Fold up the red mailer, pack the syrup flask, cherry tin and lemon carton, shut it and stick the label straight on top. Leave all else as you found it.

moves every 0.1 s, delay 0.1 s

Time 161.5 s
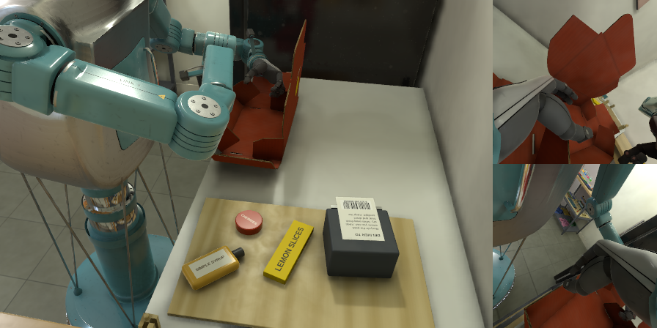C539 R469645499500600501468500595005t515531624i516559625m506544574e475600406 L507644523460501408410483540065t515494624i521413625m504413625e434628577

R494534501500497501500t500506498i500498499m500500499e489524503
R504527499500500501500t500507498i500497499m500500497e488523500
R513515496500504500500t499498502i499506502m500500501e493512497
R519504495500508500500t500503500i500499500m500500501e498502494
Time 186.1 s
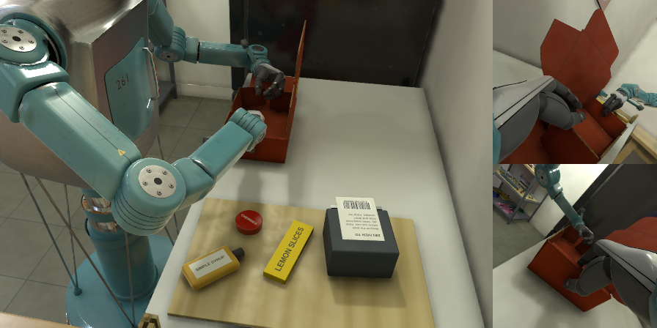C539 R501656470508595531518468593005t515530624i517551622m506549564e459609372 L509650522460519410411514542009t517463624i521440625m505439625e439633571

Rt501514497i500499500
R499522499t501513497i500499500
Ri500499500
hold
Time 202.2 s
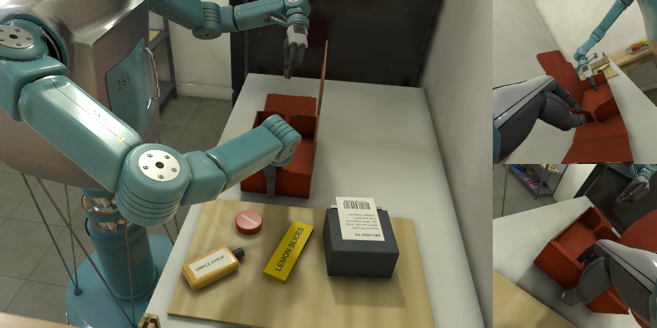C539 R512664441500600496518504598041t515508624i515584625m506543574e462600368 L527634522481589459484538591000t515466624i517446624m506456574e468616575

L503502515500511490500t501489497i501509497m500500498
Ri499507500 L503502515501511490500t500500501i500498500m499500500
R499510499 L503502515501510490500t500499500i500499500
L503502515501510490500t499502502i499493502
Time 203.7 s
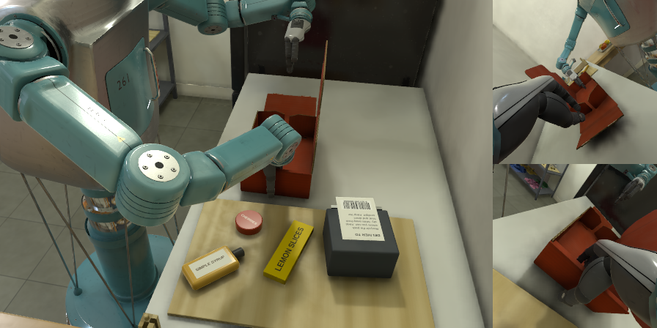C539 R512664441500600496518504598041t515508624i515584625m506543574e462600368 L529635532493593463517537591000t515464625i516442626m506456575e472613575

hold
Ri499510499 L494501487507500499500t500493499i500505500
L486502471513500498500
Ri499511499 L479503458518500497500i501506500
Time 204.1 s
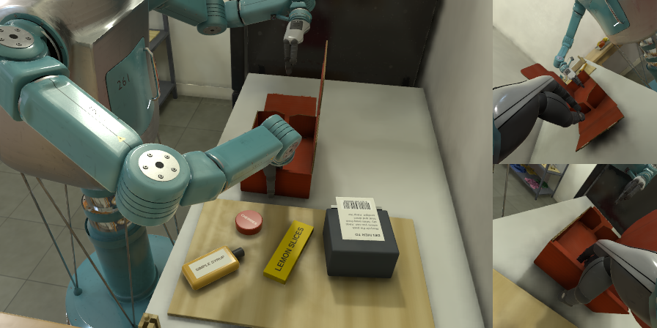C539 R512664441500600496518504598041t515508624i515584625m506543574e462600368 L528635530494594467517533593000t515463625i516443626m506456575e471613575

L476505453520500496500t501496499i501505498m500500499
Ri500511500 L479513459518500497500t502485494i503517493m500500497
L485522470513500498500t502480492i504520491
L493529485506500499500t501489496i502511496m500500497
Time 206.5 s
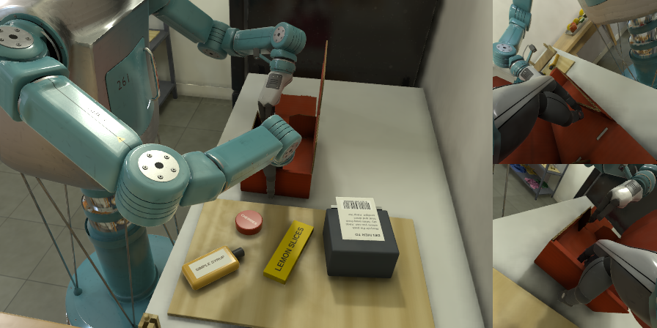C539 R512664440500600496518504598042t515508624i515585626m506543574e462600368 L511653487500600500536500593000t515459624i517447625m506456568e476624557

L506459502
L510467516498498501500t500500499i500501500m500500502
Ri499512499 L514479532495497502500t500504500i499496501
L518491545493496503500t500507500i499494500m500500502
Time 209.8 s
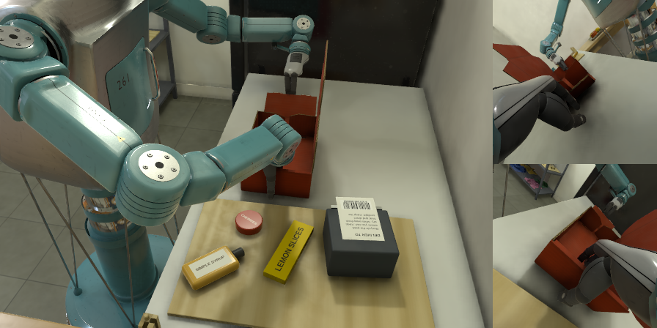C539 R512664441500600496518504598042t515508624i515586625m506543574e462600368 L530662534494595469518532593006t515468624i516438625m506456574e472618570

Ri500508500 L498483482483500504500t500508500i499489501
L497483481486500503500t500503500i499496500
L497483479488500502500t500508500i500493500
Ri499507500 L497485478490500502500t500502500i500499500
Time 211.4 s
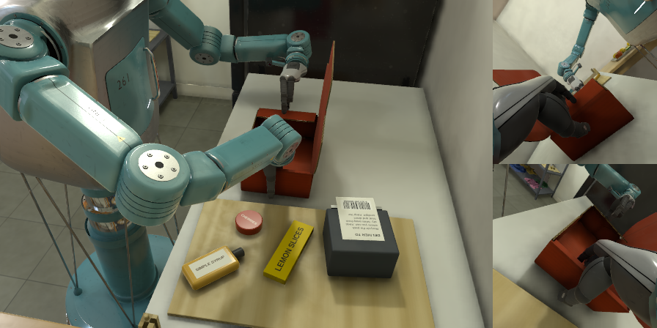C539 R512664441500600496518504598042t515508624i515586625m506543574e462600368 L523648497489581442515559580032t515484624i515418625m506456574e468629558

L499503491510500498500t501489499i501511499m500500498
Lt501480496i502519497m500500497
L501501500t500502500i500500501m500500501
Lt500505500i500495501m500500502
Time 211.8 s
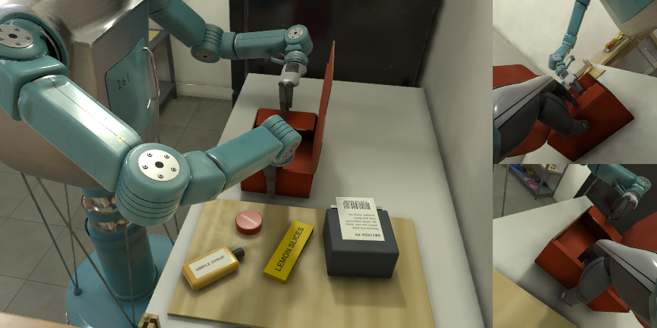C539 R512664441500600496518504598042t515508624i515586625m506543574e462600368 L522649493492589456517545588023t515480624i515427625m506456572e469628559

Ri499508500 Lt500507500i500491501
Lt500505500i500494500
Ri499507500 Lt500501500
hold
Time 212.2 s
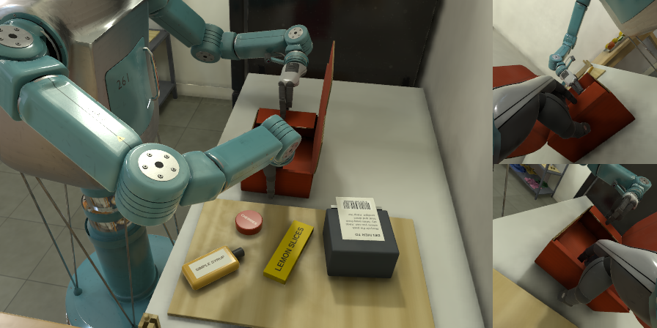C539 R512664441500600496518504598042t515508624i515586625m506543574e462600368 L522649493492589456517545588031t515485624i515421625m506456574e469628559

Ri500507500 Lt500497500i499500500
L502503499506500499500t500497500i500502500
L503506498514501498500t501488499i501512499m500500498
L503507498516501497500t501479496i502522496m500500497
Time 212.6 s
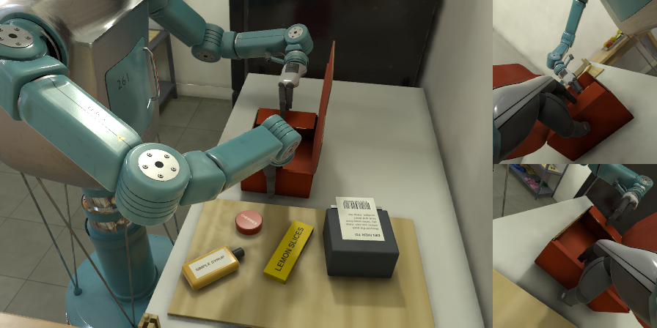C539 R512664441500600496518504598042t515508624i515586625m506543574e462600368 L522649493493592461518540590030t515483624i515420625m506456574e470627559

L502507499515500497500t502474494i503527494m500500497
L501507500512499498500t501483496i502515497m500500497
L501507499509500499500t501481495i501511498m500500497
Ri500507500 L501507499505500499500t501481495i501509498m500500497
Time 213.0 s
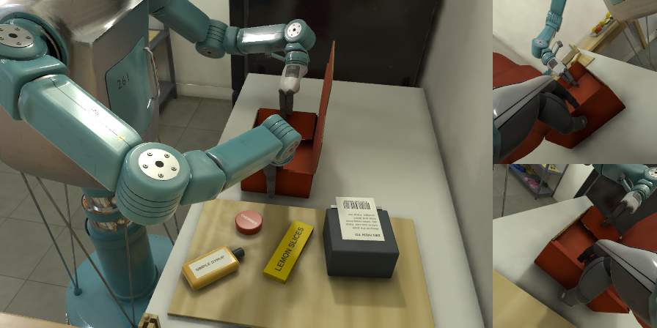C539 R512664441500600496518504598041t515508624i515585625m506543574e462600368 L523652494496598479519521596009t516471623i517439623m506456571e473624559

L501507500t501481495i501510497m500500497
L500508500t501481494i501512496m500500497
L500507500501501501500t501482494i501512496m500499498
L501508500t501482494i502514495
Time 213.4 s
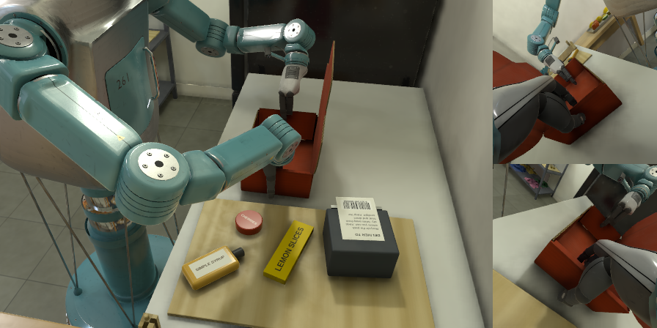C539 R512664441500600496518504598042t515508624i515585625m506543574e462600368 L523653495498599484519516597002t517465622i517440623m506456567e473624560

L501508501i502516494m500499499
L501508502t501482493i502517493
L501509503t502481493i503518493m500500499
R499510500497500502500i500507501 Li504519492
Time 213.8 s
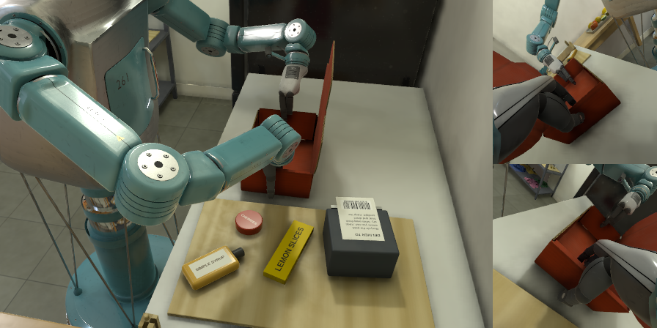C539 R512664441500600496518504598042t515508624i515586625m506543574e462600368 L523653495497599485520516597001t516463621i516439623m506455565e474624560

Lt502481492i503521491m500500499
Li502523490
hold
Lt503480491i505525489m500500499
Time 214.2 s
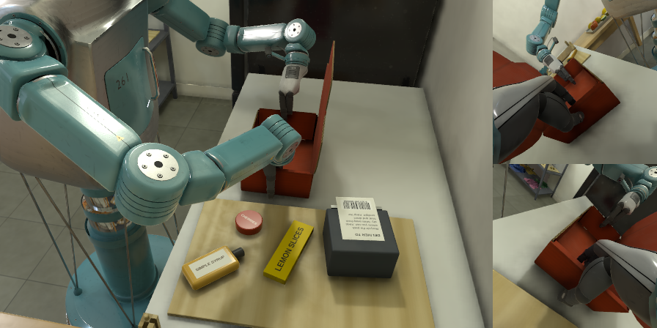C539 R512664441500600496518504598041t515508624i515585627m506543574e462600369 L523653496497599484520516597000t516462621i516438623m506455564e474624560

Ri500508499
hold
Ri500508498 L502509501499499501500
L502509502494499501500t503479491i505526488m500500499
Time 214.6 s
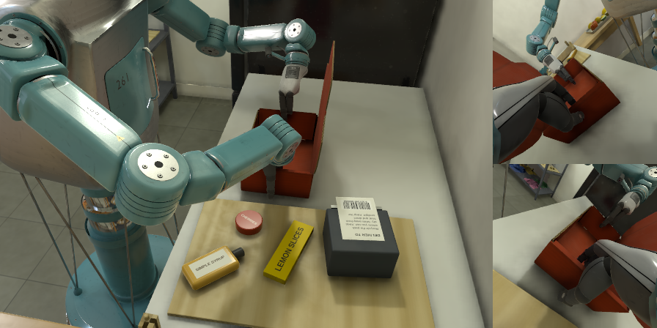C539 R512664441500600496518504598041t515508624i515585626m506543574e462600369 L523653496497599484520516597000t516462621i516438623m506455563e474624560

R499510500 L502510503491500502500
L502511503490500503500
L502513503492500502500
L501517502
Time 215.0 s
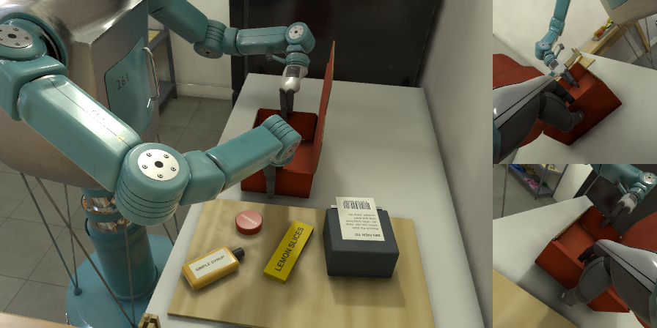C539 R512664441500600496518504598042t515508624i515586625m506543574e463600369 L524653496495596473519527594000t516460621i516438624m506455563e472625560

L501520501
L501523500
Ri501506500 L501524500
L500521499501500502500
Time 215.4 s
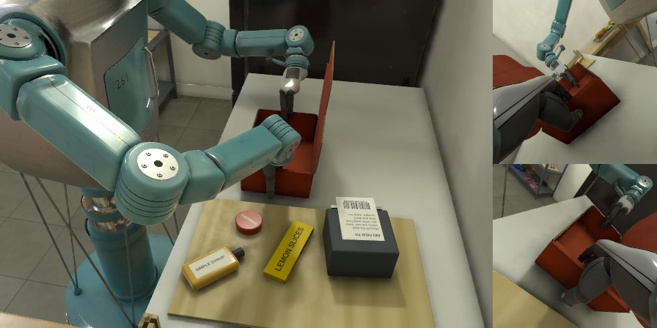C539 R512664441500600496518504598042t515508624i515586625m506543574e463600369 L524655497496595469520532593000t517457619i516437624m506455563e471626560

hold
Ri501506501
hold
L500520499502499502500t501489496i503522491
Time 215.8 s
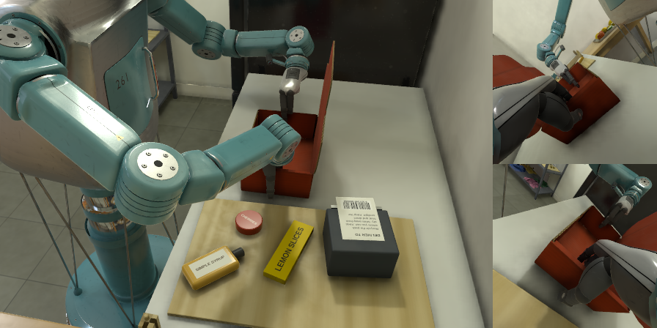C539 R512664441500600496518504598042t515508624i515586625m506543574e463600369 L524655497495595468520532593000t517457619i516437624m506455563e471626560

Ri501506500 L500520498504499501500t500495499i502516495
L500519498506500501500t500499501i502511497
L500518498506500501500t500502501i502508498
L500517498505499501500t500502501i501503499
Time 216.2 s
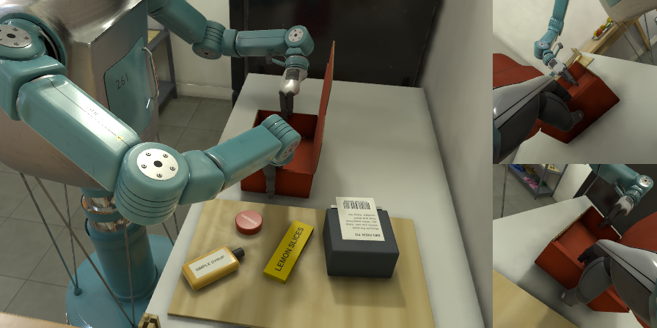C539 R512664441500600496518504598042t515508624i515586626m506543574e463600369 L524656496497596472520528594000t516460621i516441623m506454561e471626560

L500516500504499502500t500502501i500501500
Ri501506500 Lt500497501i500504500
Lt500497500i500503500m500500502
hold
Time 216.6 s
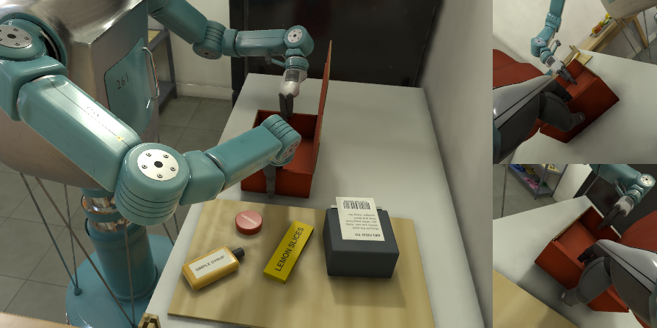C539 R512664441500600496518504598042t515508624i515586626m506543574e463600369 L524656496497597475520525595000t516463622i516441624m506455561e471626560

Lt500495499i500505499
L500511501502500502500t501485495i502515495m500501504
L500506500503500502500t503474488i505525488
Ri501506499 L500503500503500502500t503473486i505527485m500501503
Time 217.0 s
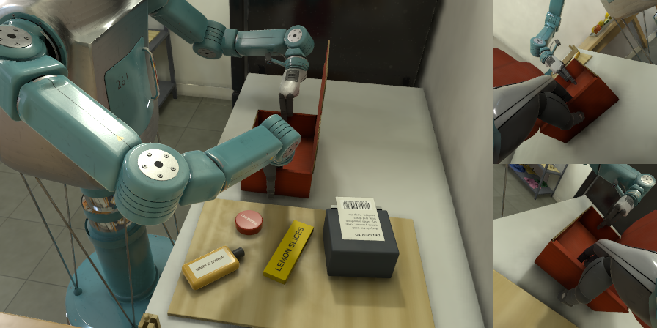C539 R512664441500600496518504598042t515508624i515586626m506543574e463600369 L524656496497597476520524595000t516462622i516442624m506454561e471625560

Ri501506499 L500500499503500501500t504472486i506529485m500500502
hold
L500500500m500500501
Ri500506500
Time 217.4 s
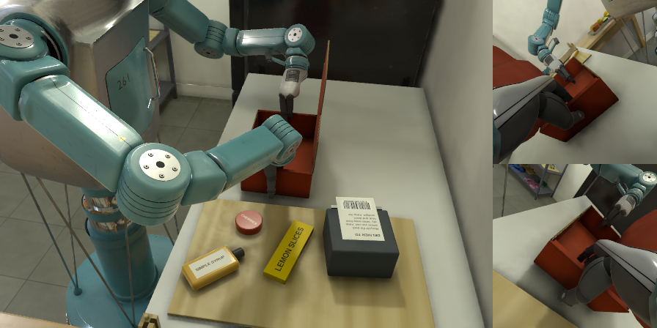C539 R512664441499600496518504598042t515508624i516586625m506543574e463600369 L524656496497598480519521596000t516461622i516443624m506455562e472625560

hold
hold
L501505500499500501500t503474487i505526487
L501510500498500501500t502481492i503519492m500499500
Ri499505501 L500514500498500501500t502485494i503514494
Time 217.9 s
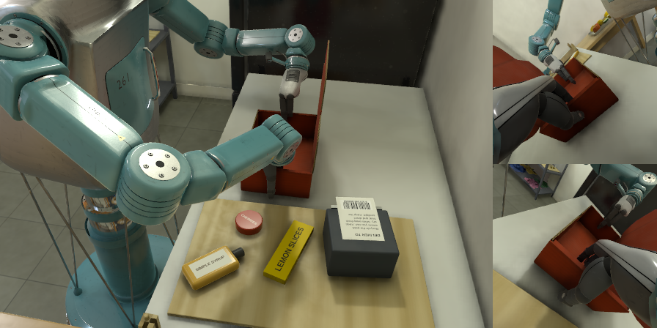C539 R512664441500600496518504598042t515508624i516586625m506543574e463600369 L524656496496598478519522596000t516461623i516443624m506455562e472625560

L500518500498500501500t501489496i502511496
L500519500t501491497i502509497
Lt500492498i501507498
Lt500493498i501506498
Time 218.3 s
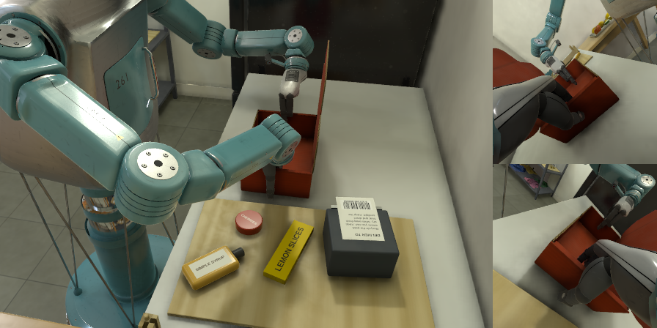C539 R512664441500600496518504598042t515508624i514586626m506543574e463600369 L524657496497597475520525595000t516462623i517443624m506453562e471625560

L500518501t500494498i500505498m500502501
Ri501506500
Lt500495499i500504499
hold
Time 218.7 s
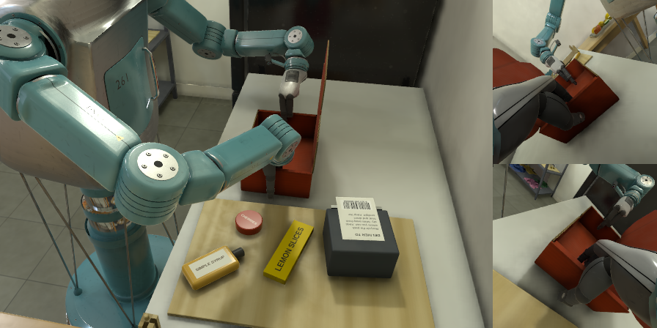C539 R512664441500600496518504598042t515508624i515586626m506543574e463600369 L524657496497597475520525595000t516463623i516443624m506453561e471626560

hold
L501513501t500495499i500503499m500501501
L501508501t500498500i500501500m500500501
L501504501t500500499i500499500
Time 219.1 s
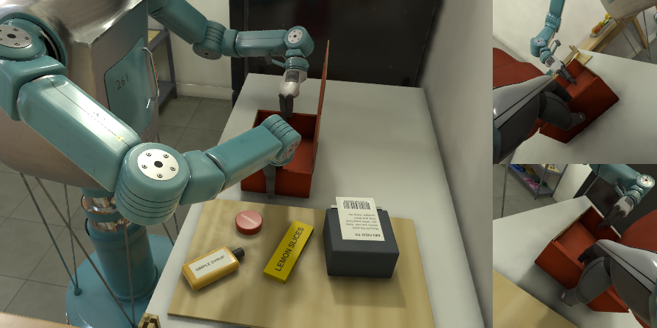C539 R512664441500600496518504598042t515508624i515586626m506543574e463600369 L524657496497597475520525595001t516464624i516443624m506453561e471626560

R499509499t500498500i501508499 L501500501t500501500i500499500
R499504499i501509499 L501498500t500502500i500498500
R498498499t500498500i501509499 L501494500t500503500i500498500
R498490499 L501480500t500506500i500495500m500501501
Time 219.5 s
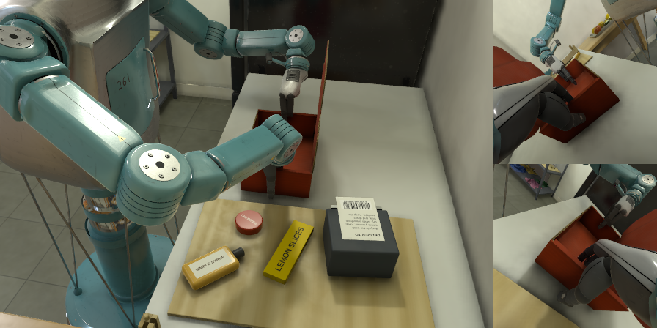C539 R512664440499600496518505598044t515507624i515588625m506543574e463600368 L524656496496597476519524595003t516465624i516441624m506453562e472625560

R500482499i499500500 L501466502t500508500i499493500m500501504
R500480499i499495500 L503463512i499494501m500501505
R500483498 L504470524i500495501m500502508
R500490499i500496500 L506482533t500502501i500498501m500501504
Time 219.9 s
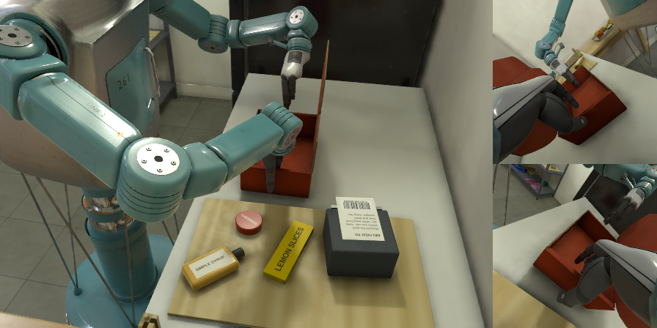C539 R511658440499600494518507598047t515506624i515592625m506543574e463597367 L524644498496597476519524595013t515473624i515434625m506455565e474622562

L507493535i500499500m500502505
L505498523m500501504
hold
hold
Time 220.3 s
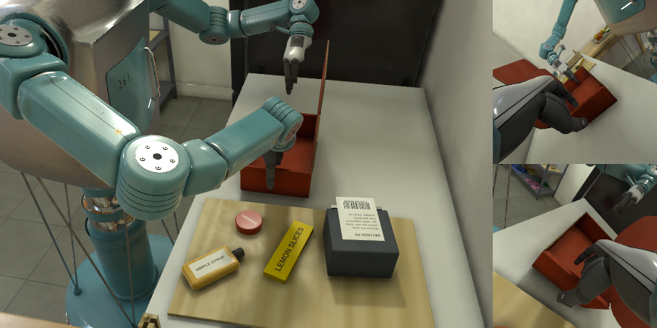C539 R511655440498600493518507598045t515506624i515588625m506543574e463596367 L527639511496597476519524595016t515475625i515431625m507457572e474617568

Lm500499501
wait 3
L499501500
hold
hold
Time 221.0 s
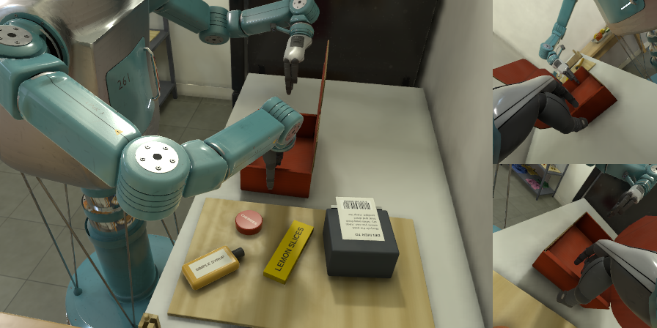C539 R511655440498600493518507598045t515506624i515588625m506543574e463596367 L527639511496597476519524595016t515475625i515431625m507457574e474617568

hold
R500498501 L500498500
R500491501e495503503 L500491500e500491499
R500482500500500499500e490502506 L500482500e499482497
R500476499e489497508 L499476500e499477496
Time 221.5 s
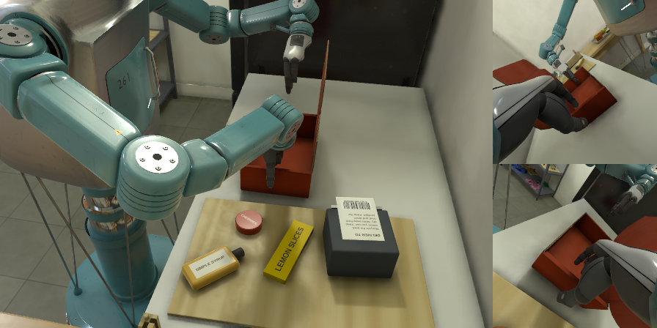C539 R512653440498600493518507598045t515506624i515588625m506543574e463596367 L527637511495597476519524595016t515475625i515431625m507457574e474616568

R500474500e491494508 L499473500e500476496
R500477500e492492508 L500476500e500478497
R500480500e493491508 L501480500e499479497
R500481500e494491509 L500482499e499480496
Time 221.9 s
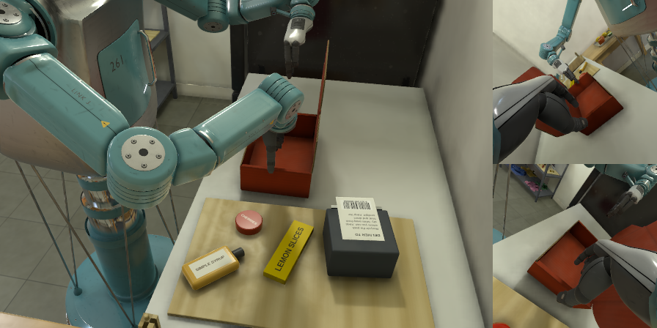C539 R511642440499600494518506598045t515506624i515588625m506543574e458594370 L527626511496597476519524595016t515475625i515431625m507457574e474606566

R500483500e493492510 L500483500e498480496
R500489500e493494511 L500489500e497482496
R500497500500500501500e495500508 Le498491497
Re498503504
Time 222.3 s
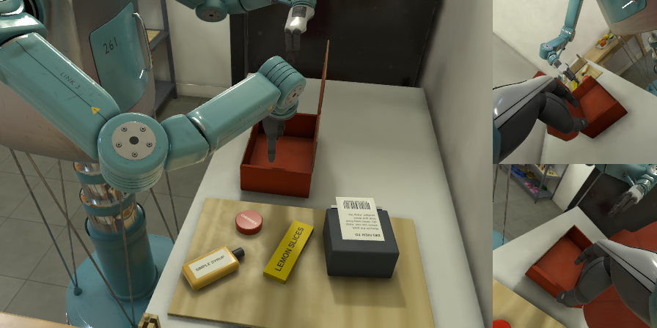C539 R512635440499600493518507598045t515506624i515588625m506543574e455590374 L527619511496597476519524595016t515475625i515431625m507457574e473598565

hold
hold
hold
Lt500501500i500499501
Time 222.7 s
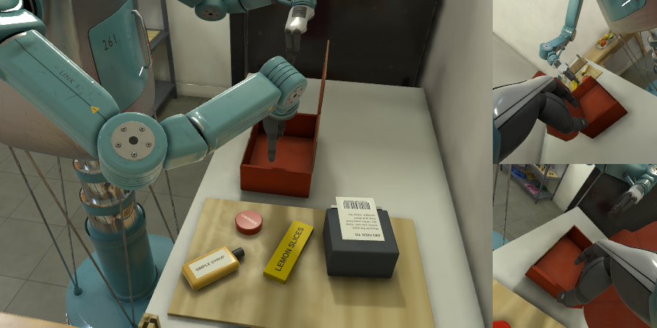C539 R511636440498600494518507598045t515506624i515588625m506543574e455591376 L527620511495597476519524595016t515475625i515431625m507456574e473597564

Lt500506501i500492502m499500507
Lt500518502i500483502m498494526
Lt500529500i503471499m497469545
Lt500530498i505474498m496445542
